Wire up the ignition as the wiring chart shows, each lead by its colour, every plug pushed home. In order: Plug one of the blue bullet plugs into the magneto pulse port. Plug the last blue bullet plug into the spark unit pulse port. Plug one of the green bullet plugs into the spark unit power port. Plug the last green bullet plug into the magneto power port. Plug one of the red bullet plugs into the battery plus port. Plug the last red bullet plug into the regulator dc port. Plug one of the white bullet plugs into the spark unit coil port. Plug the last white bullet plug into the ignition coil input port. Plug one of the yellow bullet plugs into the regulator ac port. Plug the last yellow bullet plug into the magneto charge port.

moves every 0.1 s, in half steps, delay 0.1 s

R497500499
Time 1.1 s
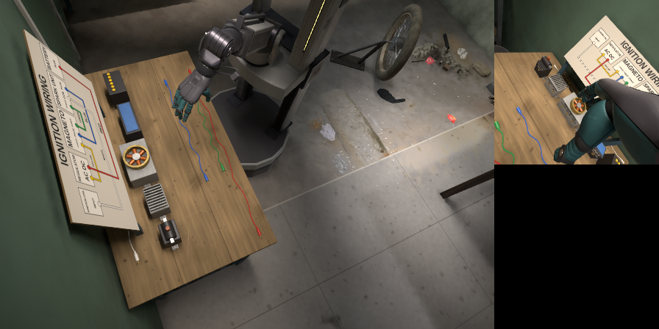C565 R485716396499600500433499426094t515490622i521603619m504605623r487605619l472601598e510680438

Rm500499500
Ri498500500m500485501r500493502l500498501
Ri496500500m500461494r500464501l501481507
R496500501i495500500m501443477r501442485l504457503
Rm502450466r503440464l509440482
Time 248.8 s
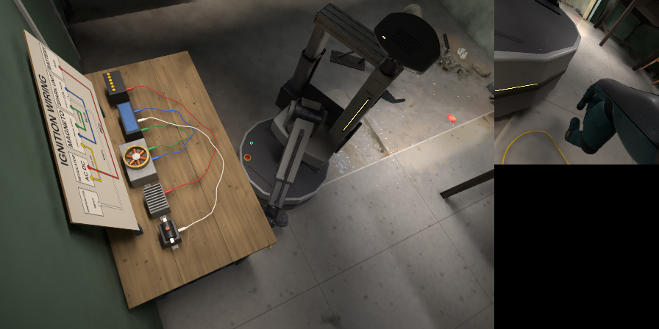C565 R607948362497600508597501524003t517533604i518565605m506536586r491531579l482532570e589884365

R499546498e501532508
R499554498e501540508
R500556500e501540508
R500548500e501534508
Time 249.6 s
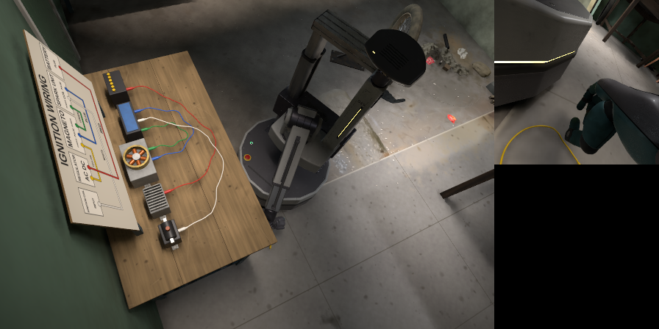C565 R607967362497600508597501524003t517533604i518565605m506536586r491531579l482532570e589902365

R499552498e500538506
R500550500e500536506
R500546500e501532508
R500542500e501530508
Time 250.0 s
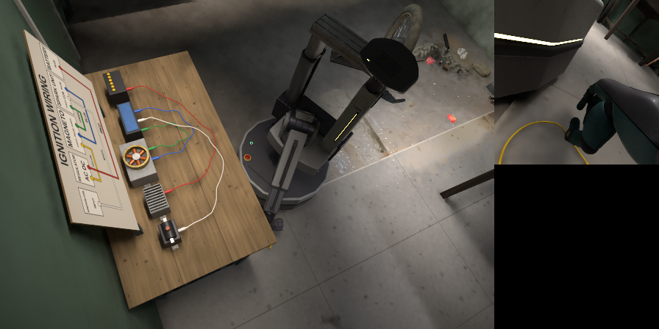C565 R607977362497600508597501524003t517533604i518565605m506536586r491531579l482532570e589912365

R500544500e500530506
R500550500e500536506
R500552500e500538506
R500552500e500536504
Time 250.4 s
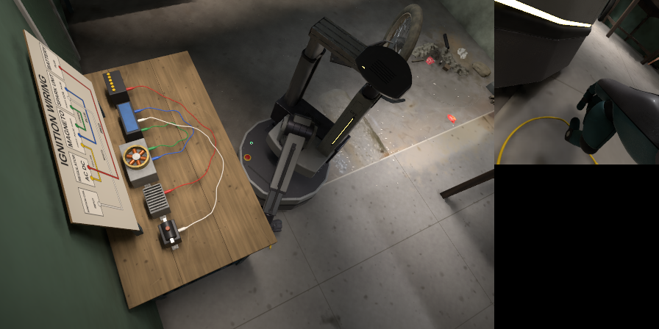C565 R607986362497600508597501524003t517533604i518565605m506536586r491531579l482532570e589921365

R500546500e500532506
R500536500e501522504
R500522500e500510506
R500512500
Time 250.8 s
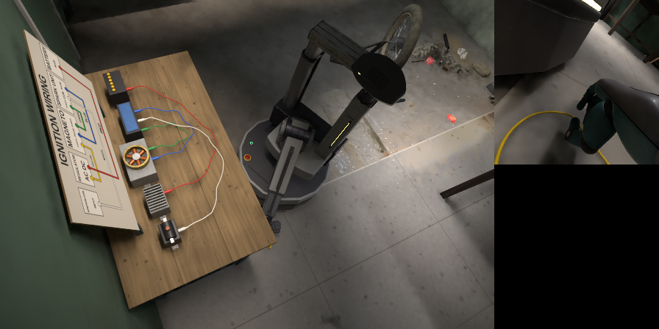C565 R607994362496600508597501524003t517533604i518565605m506536586r491531579l482532570e589930365

hold
R500504500
hold
hold
R503526501501498502500
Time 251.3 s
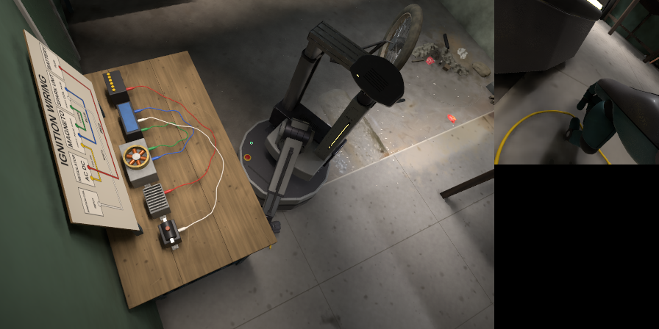C565 R607995362497600508597501524003t517533604i518565605m506536586r491531579l482532570e589931365

R508544503501496502500
R505542502500496500500
R503528501
R500518500
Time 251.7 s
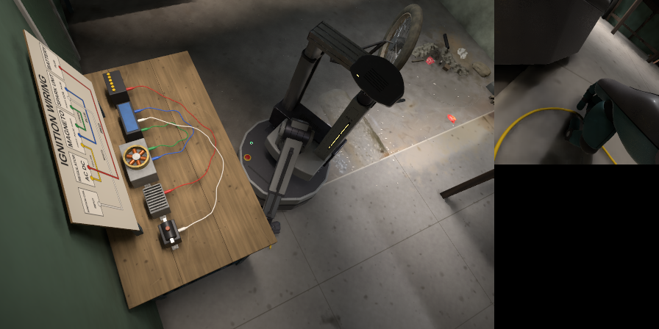C565 R608999362496600508597502526003t517533604i518565605m506536586r491531579l482532570e590936365

R500512500
hold
Ri500499500
hold
Ri500499501
Rt500501500i500500501
Rt500504500i500497500
hold
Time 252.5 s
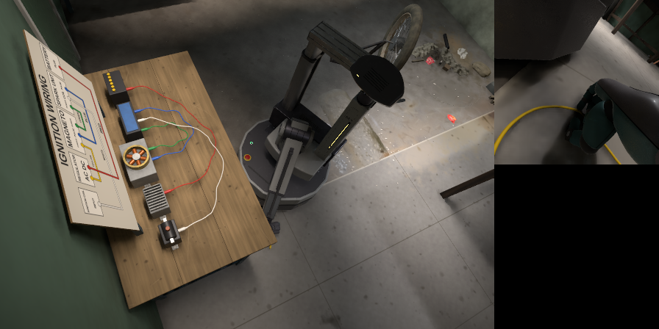C565 R608999362496600508596502526003t517533604i518564604m506536586r491531579l482532570e590938365

Rt500504500
Ri500497500
Ri500497500
Ri500496500
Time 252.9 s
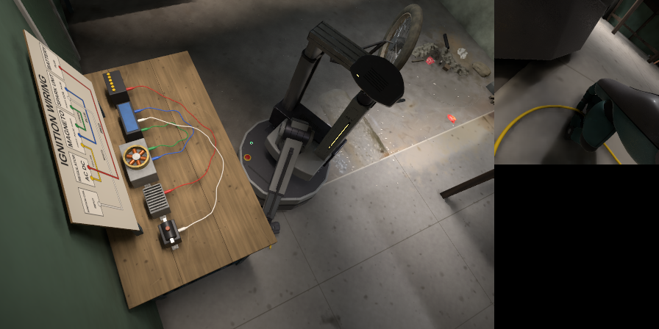C565 R608999362496600508596502526000t517537604i519561604m506536586r491531579l482532570e590938365

Rt500502500i501496499
Ri501496499
Rt500503500i501496499
Ri500496499
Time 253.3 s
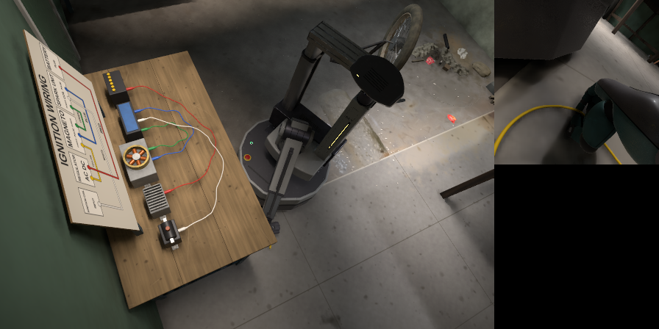C565 R608999362496600508596502526000t517539604i520556603m506536586r491531579l482532570e590938365

R502506499t500503500i500496499
Ri500496499
Rt500502500i501496498
hold
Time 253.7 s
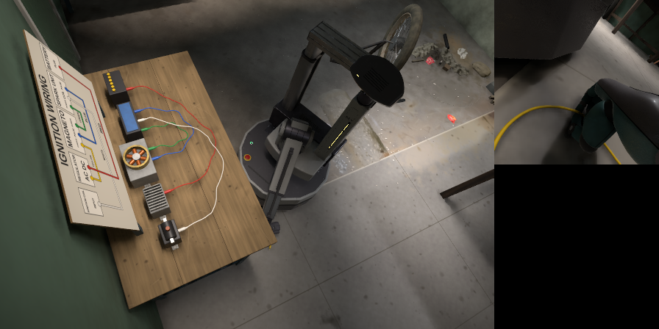C565 R608999362496600508596502526000t517541604i520553603m506536586r491531579l482532570e590938365

Rt500503500
Ri500497499
hold
R500506500
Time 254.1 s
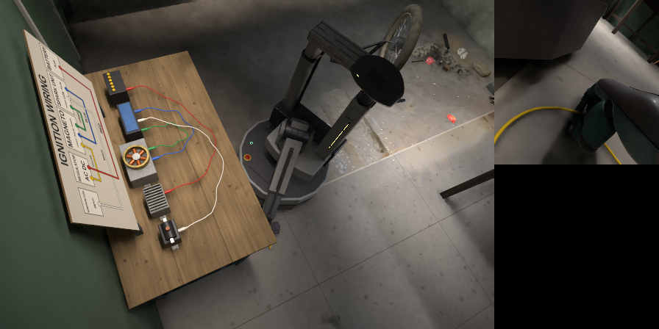C565 R608999362496600508596502526000t517541604i520552603m506536586r491531579l482532570e590938365

hold
R500504500t500499500i500499499
R500500500t501501499i501497498m500499499r500500498l500500499e501484504
R500492500t501504497i501495496m500498496r501499496l501500497
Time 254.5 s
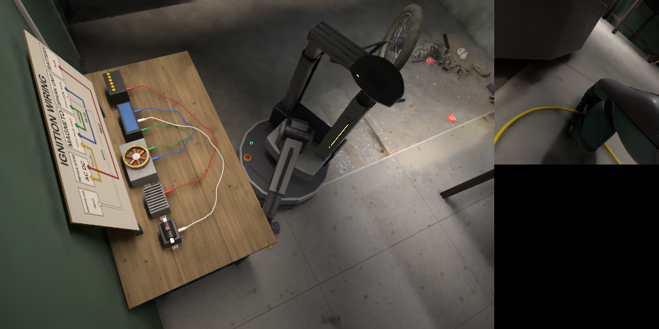C565 R608999362496600508596502526000t517540604i520552603m506536586r491531579l482532570e590938365

R500484500t501506496i502493495m500498496l502499496e501470504
R500478500i501494496m500498496r500499496l502500496e500464506
R500470500m500498496r500499496l502499496e500454504
R500464500m500499496r500499496l501499496e500450504
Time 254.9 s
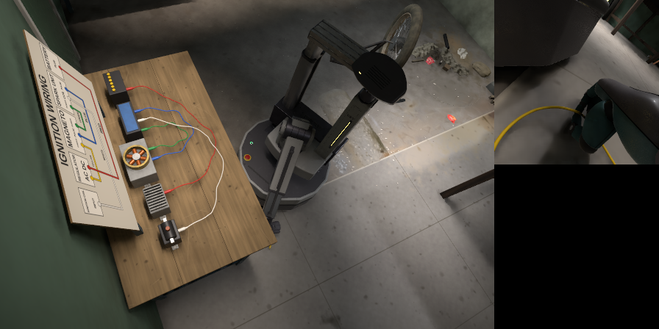C565 R608998362496600508596502526000t518541603i521550601m506534582r492530574l483531566e590934365

R500460500m500499496r500499496l501499496e500446506
R500452500t501506497m500499496r500499496l501499496e500440506
R500450500m500499496r500499496e500436506
R500454500m500499496r500499496l500500498e500440506
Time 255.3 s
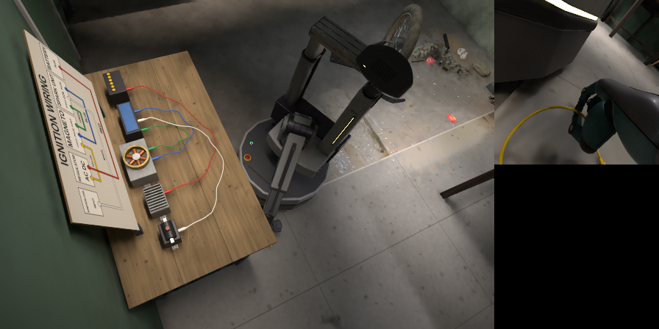C565 R608988362496600508596502526000t518541603i521550602m506533577r492529570l484530560e590925365

R500456500m501499496r500499496e500442506
R500456500m501500496r500500496l500501499e500442506
R500454500m500500497l500501499e500440506
R500456500m500501498r500500497l500501499e500442506
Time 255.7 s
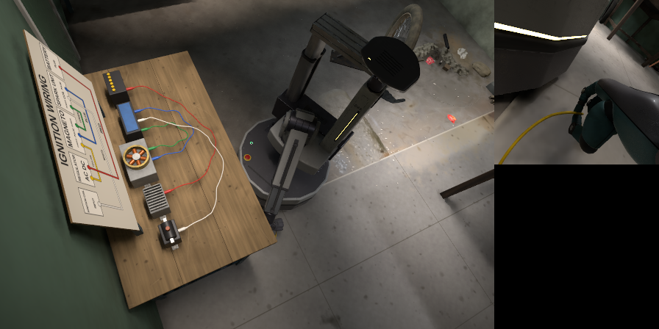C565 R608978362496600508596502526000t517541603i521550602m507532572r492528566l483530558e590914365

R500462500r500500497e502446506
R501462497e500448506
R499458498e500444506
R500456500e501442508
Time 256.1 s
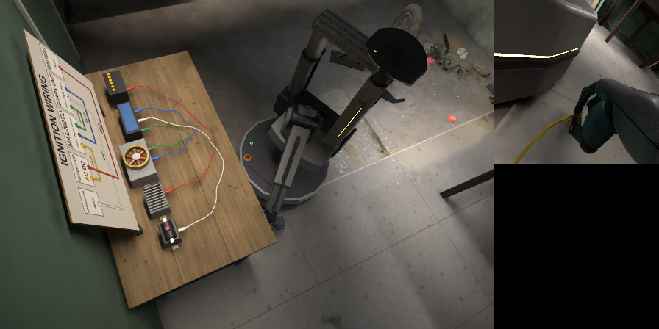C565 R608968362496600508596502526000t517541603i521550602m507533570r492528565l483531556e590905364

R500456500e499440509
R500454500e501440508
R500454500e499440509
R500454500e499440509
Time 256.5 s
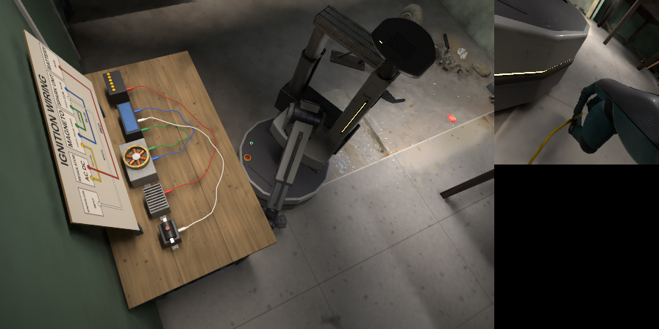C565 R608958362496600508596502526000t517541603i521550602m507533570r492528564l483531556e590895364

R500458500e501444508
R500464500e502448510
R500462500e499448509
R501464497e499448509
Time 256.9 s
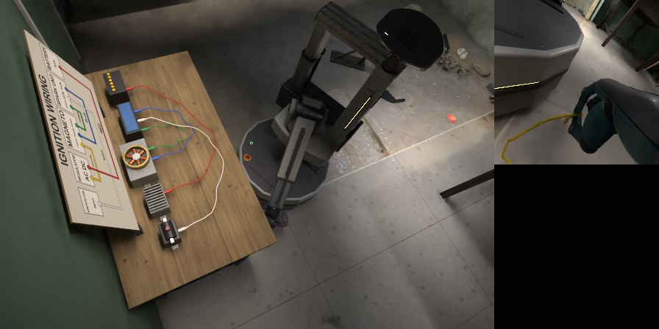C565 R608950362496600508596502526000t517541603i521550602m507533570r492528564l483531556e590885364

R501464497e499450509
R500460500e502444510
R500456500e500442511
R500456500e500442511
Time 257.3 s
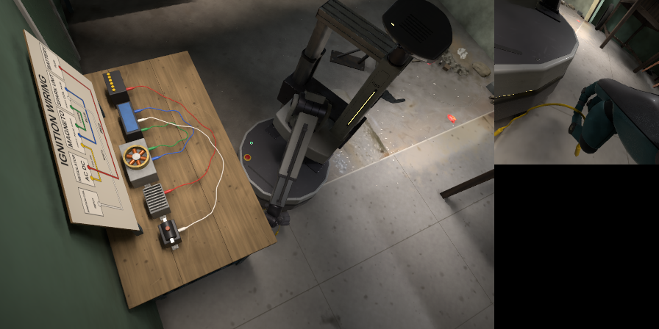C565 R608940362496600508596502526000t517541603i521550602m507533570r492528564l483531556e590877364

R499460498e500446511
R499458498e500442511
R500456500e500442511
R500460500e501446513
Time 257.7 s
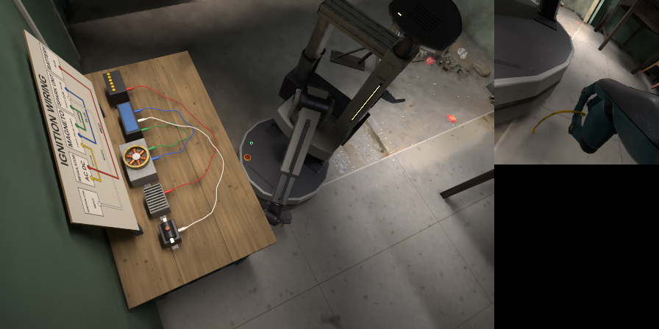C565 R608931362496600508596502526000t517541603i521550602m507533570r492528564l483531556e590867364

R500460500e501446513
R499458498e500444511
R499456498e500440511
R500456500e500440511
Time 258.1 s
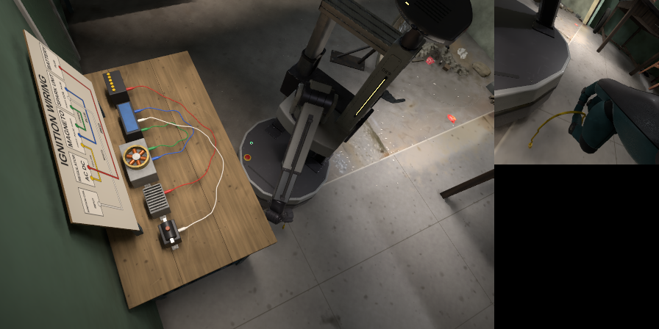C565 R608921362496600508596502526000t517541603i521550602m507533570r492528564l483531556e590858364

R502454499e501440513
R502456499e501442513
R499462498e498446511
R499464498e499448513
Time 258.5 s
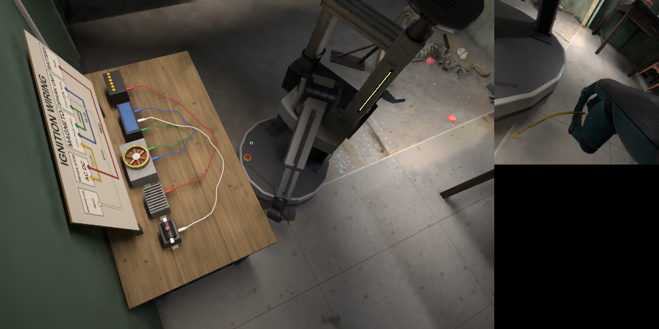C565 R608913362496600508596502526000t517541603i521550602m507533570r492528564l483531556e590848364

R499466498e499452513
R500472500e499456513
R500480500
R499486498e501472515
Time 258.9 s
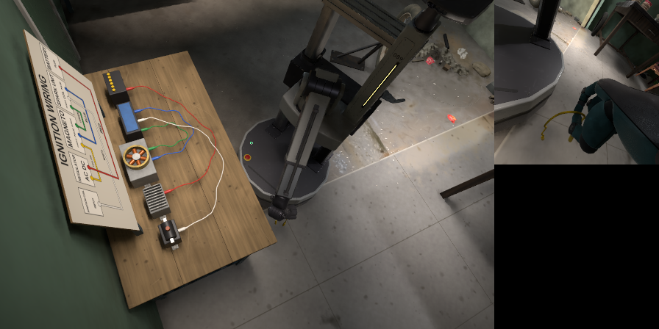C565 R608905362496600508596502526000t517541603i521550602m507533570r492528564l483531556e590840364

R501492497
hold
hold
hold
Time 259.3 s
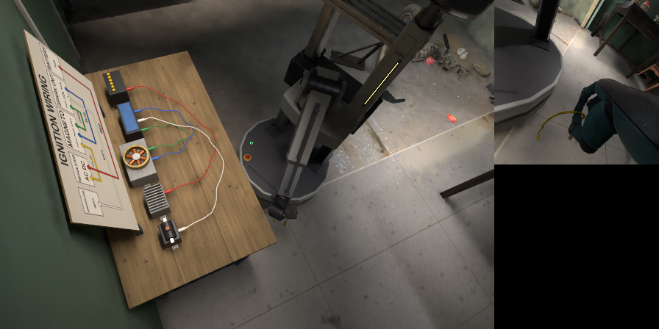C565 R608903362496600508596502526000t517541603i521550602m507533570r492528564l483531556e590838363

hold
hold
hold
hold
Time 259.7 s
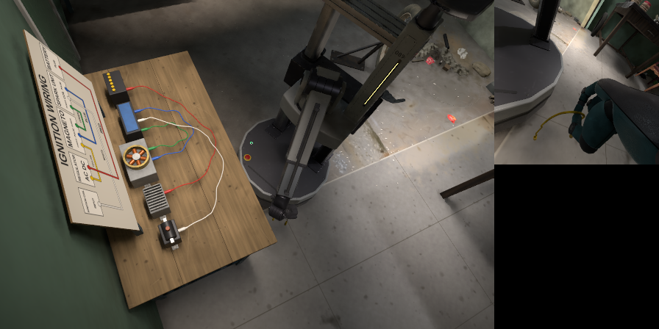C565 R608903362496600508596502526000t517541603i521550602m507533570r492528564l483531556e590838363

hold
hold
hold
hold
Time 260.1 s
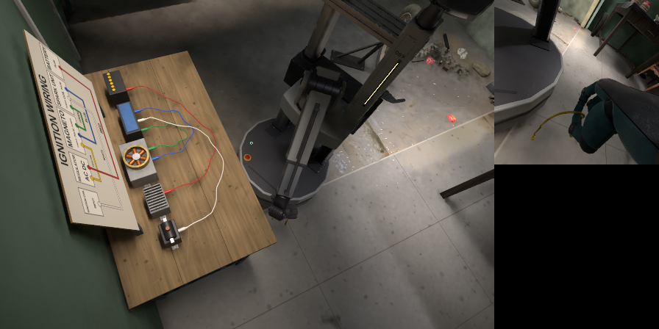C565 R608903362496600508596502526000t517541603i521550602m507533570r492528564l483531556e590838363

R500498500
R500490500e498476516
R499480498e497466514
R499468498e499454513
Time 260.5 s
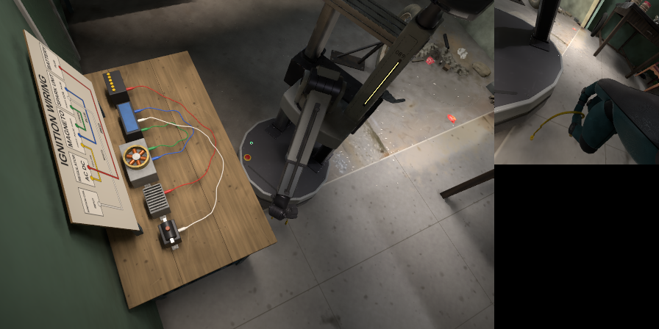C565 R608902362496600508596502526000t517541603i521550602m507533570r492528564l483531556e590837364

R499458498e499444513
R500450500e499436515
R500446500e499432515
R501448497e499434515
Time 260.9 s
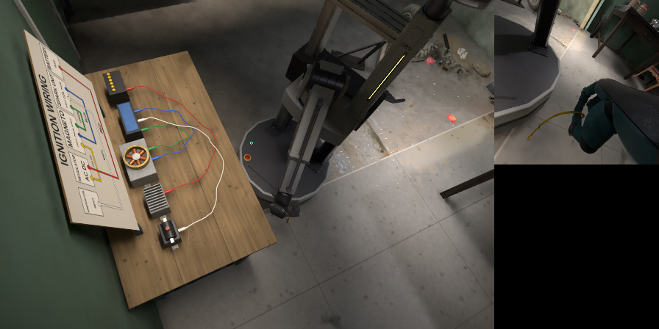C565 R608891362496600508596502526000t517541603i521550602m507533570r492528564l483531556e590828363

R501454497e499440513
R499462498e499448515
R500462500e499446515
R500456500e500440517
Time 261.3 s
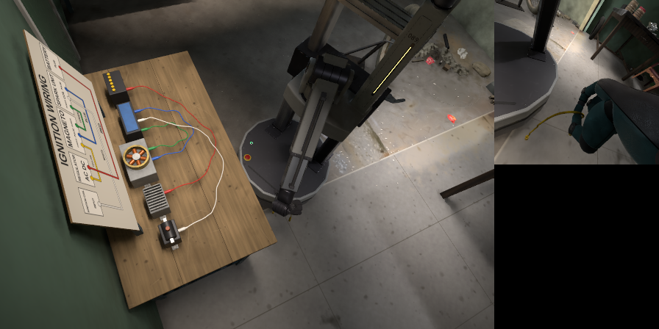C565 R608882362496600508596502526000t517541603i521550602m507533570r492528564l483531556e590818363

R499456498e499440515
R499456498e498440516
R501458497e498442516
R502454499e500440517
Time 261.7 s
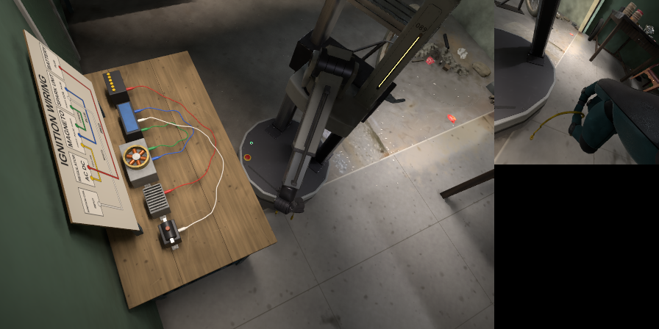C565 R608872362496600508596502526000t517541603i521550602m507533570r492528564l483531556e590808363

R500460500e498444518
R499458498e498444518
R499458498e498442516
R499460498e498444516
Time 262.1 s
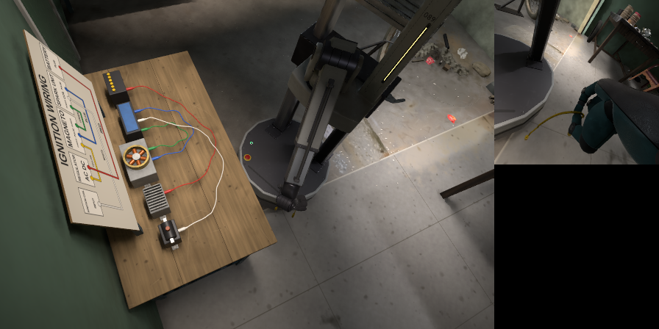C565 R608862362496600508596502526000t517541603i521550602m507533570r492528564l483531556e590798363

R499470498e498454516
R501482497e498466516
hold
hold
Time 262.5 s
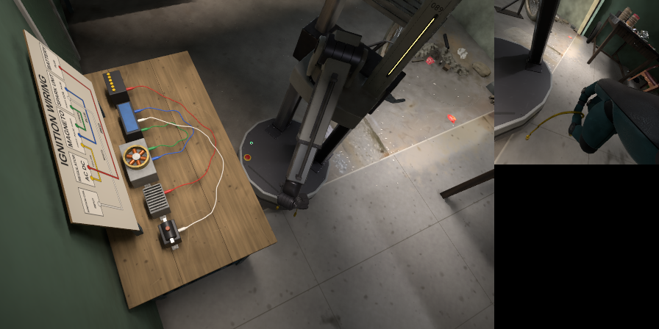C565 R608856362496600508596502526000t517541603i521550602m507533570r492528564l483531556e590791363

hold
R499500498
hold
hold
